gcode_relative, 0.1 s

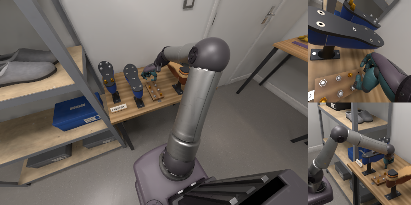R 576 -92 92, 0 0 -100, 67 74 0, 15, tips 17 26 107, 17 68 108, 6 44 74, -10 40 66, -21 39 60. Base. Camera 10 122 626, 56 -25 -79, -40 -91 0

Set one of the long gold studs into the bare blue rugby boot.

G91 G1 X-0.3 Y0.3 Z-8.9 A0.5 B-0.1 C1.8 S15.5
